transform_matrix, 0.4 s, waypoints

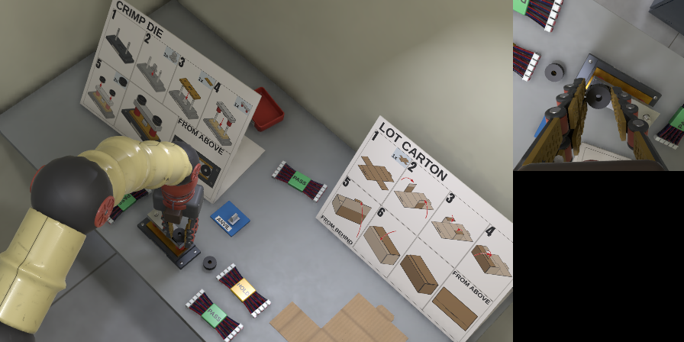R 596 -109 872, 0 0 -100, -4 100 0, 30. Base. Camera -167 -394 2489, 51 9 -86, 27 -96 6
matrix: -0.999 -0.042 -0.005 0.596 -0.042 0.999 0.001 -0.109 0.005 0.001 -1.000 0.872; gripper: 0.030
base: 0.000 0.000 0.000

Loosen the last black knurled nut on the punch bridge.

matrix: -1.000 -0.029 -0.005 0.596 -0.029 1.000 0.002 -0.109 0.005 0.002 -1.000 0.871; gripper: 0.016
